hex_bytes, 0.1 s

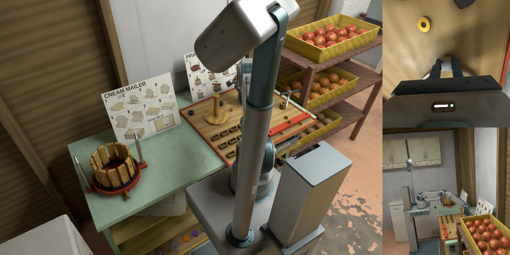R 251 981 1291, 0 100 -1, -34 1 94, 25. Base. Camera 1005, -3 67 74, 100 5 0

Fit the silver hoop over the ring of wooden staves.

806800804800800800FFF800800800
